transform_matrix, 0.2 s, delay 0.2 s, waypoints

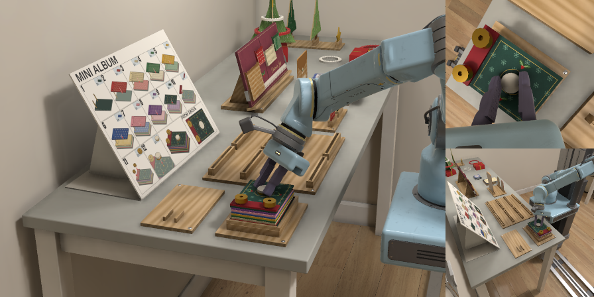R 412 302 63, 41 43 -81, 71 -71 -1, 26. Camera 27 1584 683, 32 -87 -38, -94 -33 -2
matrix: 0.574 0.708 0.412 0.412 0.565 -0.706 0.427 0.302 0.593 -0.012 -0.805 0.063; gripper: 0.026

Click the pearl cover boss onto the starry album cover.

matrix: 0.573 0.706 0.416 0.412 0.574 -0.708 0.411 0.302 0.585 0.003 -0.811 0.067; gripper: 0.000
